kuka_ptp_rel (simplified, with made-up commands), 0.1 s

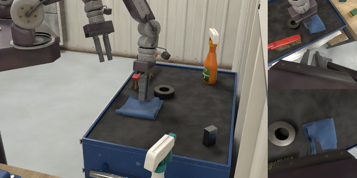R joints 14 59 93 -19 37 49, 416 -332 24, -17 -16 -97, -72 -66 23, 20. L joints -39 38 113 60 21 -101, 345 -147 131, 3 -42 -91, -100 -8 0, 25. Torso joints 861. Camera -131 -1294 626, 41 79 -46, 89 -47 0

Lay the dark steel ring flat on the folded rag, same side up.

R: PTP_REL {A1 1.35, A2 -1.15, A3 1.95, A4 5.49, A5 -3.02, A6 -6.08}
